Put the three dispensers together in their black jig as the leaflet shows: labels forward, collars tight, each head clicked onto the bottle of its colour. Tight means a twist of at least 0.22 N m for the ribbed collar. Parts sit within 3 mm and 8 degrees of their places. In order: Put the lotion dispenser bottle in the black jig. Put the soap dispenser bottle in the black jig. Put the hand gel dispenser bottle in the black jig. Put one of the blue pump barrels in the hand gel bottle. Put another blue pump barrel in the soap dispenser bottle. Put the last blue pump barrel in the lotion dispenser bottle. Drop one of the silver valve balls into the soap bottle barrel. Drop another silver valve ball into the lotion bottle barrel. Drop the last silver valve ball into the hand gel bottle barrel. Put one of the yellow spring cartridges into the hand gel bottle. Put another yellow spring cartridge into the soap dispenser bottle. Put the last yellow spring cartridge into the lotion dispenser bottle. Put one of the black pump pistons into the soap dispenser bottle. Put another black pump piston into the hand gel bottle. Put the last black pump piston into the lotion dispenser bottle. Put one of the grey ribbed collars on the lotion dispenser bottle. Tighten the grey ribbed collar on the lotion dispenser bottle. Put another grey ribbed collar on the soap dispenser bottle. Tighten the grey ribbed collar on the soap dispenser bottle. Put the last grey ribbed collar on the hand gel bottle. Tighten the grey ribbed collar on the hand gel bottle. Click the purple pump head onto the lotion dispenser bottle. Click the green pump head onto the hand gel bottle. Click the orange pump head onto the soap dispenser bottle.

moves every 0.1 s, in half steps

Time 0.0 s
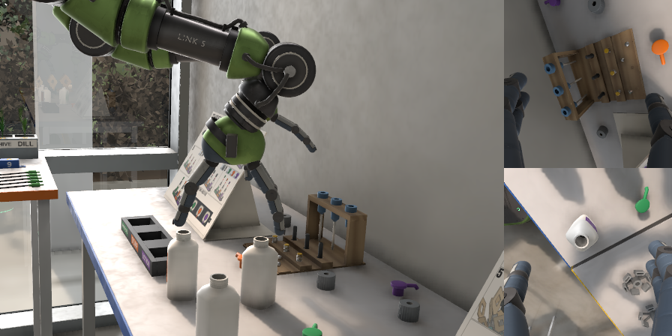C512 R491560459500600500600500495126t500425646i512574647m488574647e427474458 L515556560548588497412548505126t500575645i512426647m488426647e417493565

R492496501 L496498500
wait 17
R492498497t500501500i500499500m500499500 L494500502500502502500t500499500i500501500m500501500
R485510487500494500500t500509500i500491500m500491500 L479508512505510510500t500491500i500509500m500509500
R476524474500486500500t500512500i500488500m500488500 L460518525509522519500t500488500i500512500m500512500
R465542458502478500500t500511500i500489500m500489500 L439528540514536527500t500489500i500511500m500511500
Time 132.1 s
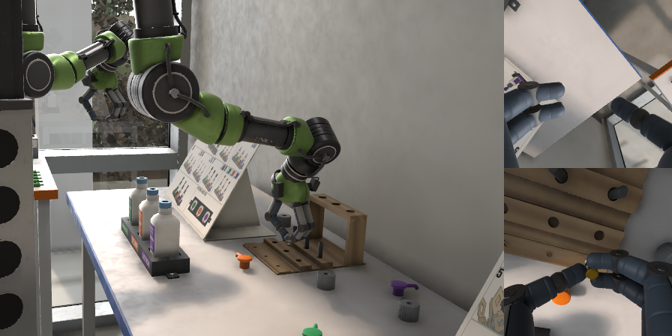C512 R520597553503600498570497429000t500491630i512507631m488509631e459517503 L397553657500600500410500544045t500532630i512469631m488469631e373518576

R402438491t500504498
R392438490502502504500
R382438489
R378438487501502501500
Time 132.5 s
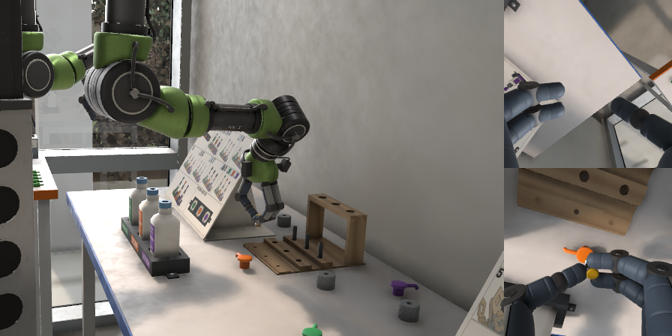C512 R502587552501600499569498428000t500491629i512507631m488509631e444518494 L397553657500600500410500544045t500532630i512469631m488469631e373518576

R375438487500502500500
R374440486
R376442486
R381448484499500499500
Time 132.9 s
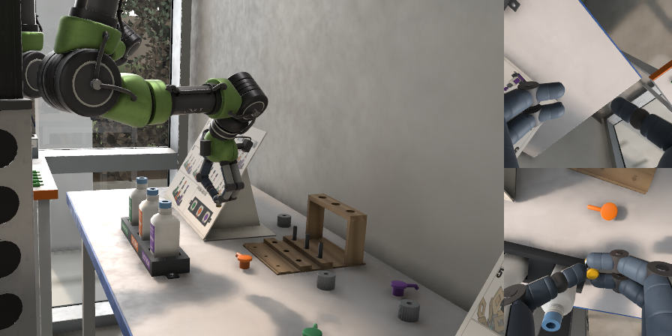C512 R481577550502600499569498427000t500491629i512507631m488509631e430514481 L397553657500600500410500544045t500532630i512469631m488469631e373518576

R386454484
R395460484500498497500
R405468485
R419478484503496497500
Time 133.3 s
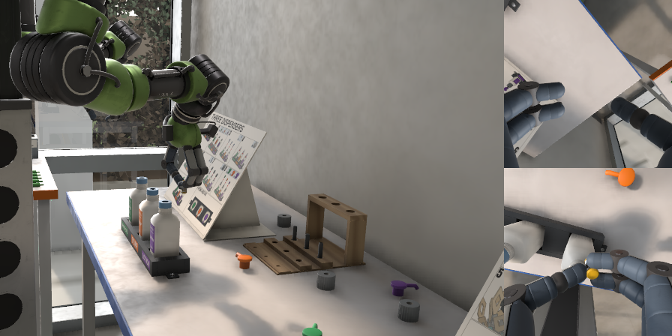C512 R463570547504600498569496428000t500491629i512507631m488509631e428508464 L397553657500600500410500544045t500532630i512469631m488469631e373518576

R433490487
R453502489501496499500
R474514495
R489516498
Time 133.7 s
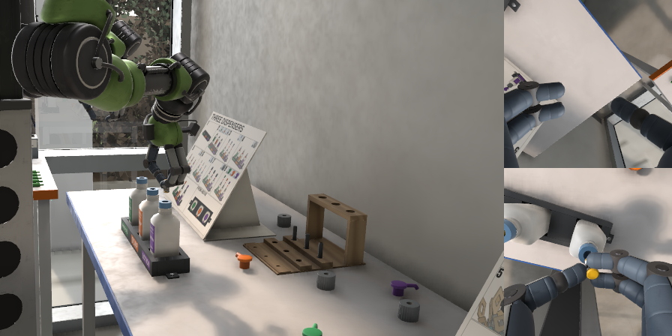C512 R456571546506600499571495429000t500491629i512507631m488509631e432505455 L397553657500600500410500544045t500532630i512469631m488469631e373518576

R496512499
hold
hold
hold
R499504499
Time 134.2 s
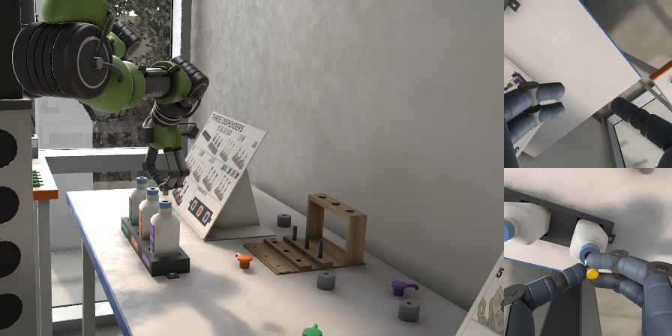C512 R456572546505600499571495429000t500491629i512507631m488509631e432505455 L397553657500600500410500544045t500532630i512469631m488469631e373518576

R500508500
R500512500501500501500
R500514500
R500514500
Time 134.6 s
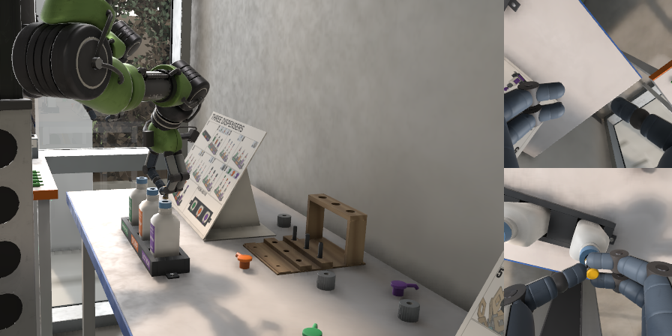C512 R456574546505600499571496429000t500491629i512507631m488509631e432505455 L397553657500600500410500544045t500532630i512469631m488469631e373518576

R500514500
R499512499
R499512499
R499510499
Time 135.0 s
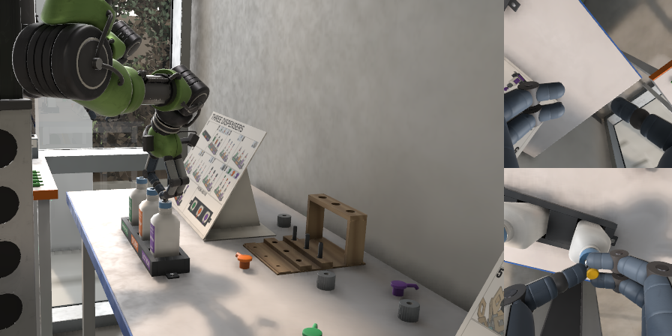C512 R456576546505600499571496429000t500491629i512507631m488509631e432506456 L397553657500600500410500544045t500532630i512469631m488469631e373518576

R500510500
hold
hold
R499502499
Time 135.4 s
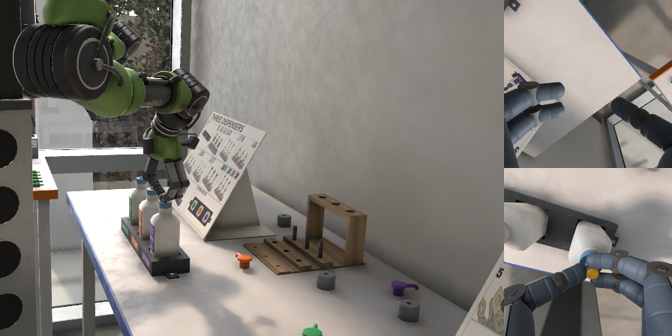C512 R456577546505600499571496429000t500491629i512507631m488509631e432506456 L397553657500600500410500544045t500532630i512469631m488469631e373518576

hold
R499500499
hold
Rt500502498i500498499m500498499
R499498499t500496499i500504499m500503499
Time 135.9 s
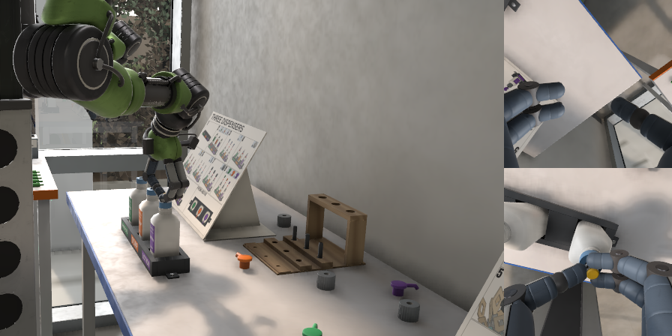C512 R456577546505600499571496429000t500491629i512507631m488509631e432506456 L397553657500600500410500544045t500532630i512469631m488469631e373518576

R499496499t500490500i500510500m500508500
Rt500489500i500512500m500510500
R500496500t500492501i500511501m500509501
R501492499i500505500m500505500
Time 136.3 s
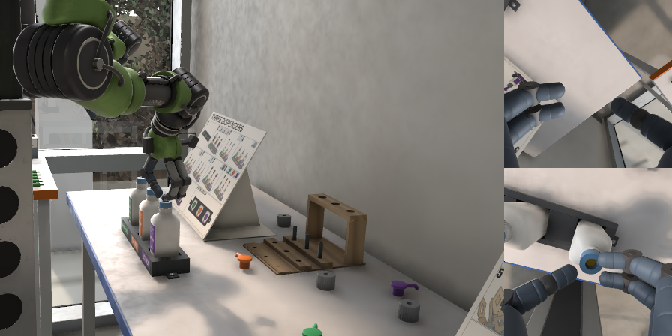C512 R456577546505600499571496429022t500480629i512519631m488519631e432506456 L397553657500600500410500544045t500532630i512469631m488469631e373518576

R501484499m500501500
R499474499
R509474503500506500500i500499500
R526480510500512500500
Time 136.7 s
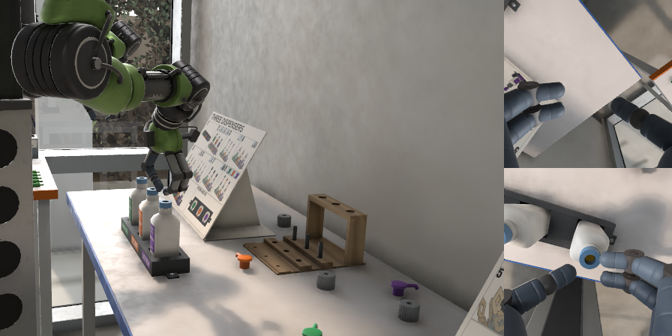C512 R456573546505600499570496428023t500480630i512520630m488519631e432505456 L397553657500600500410500544045t500532630i512469631m488469631e373518576

R549494518499522501500
R570508527499530501500
R587520532500538503500
R602530538501542501500
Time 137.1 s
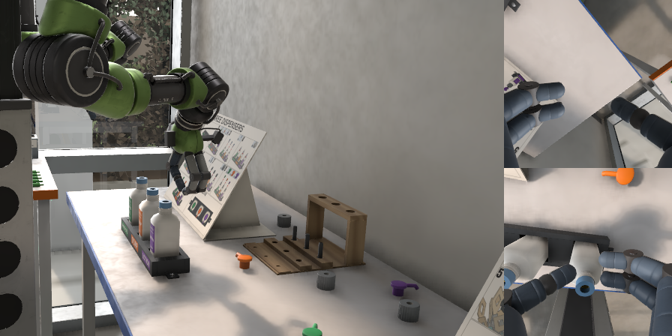C512 R468575551503600498556497417023t500480630i512519630m488519631e429509465 L397553657500600500410500544045t500532630i512469631m488469631e373518576

R612536539501544501500
R617542541503546500500
R623546541504548498500
R622548540507548498500
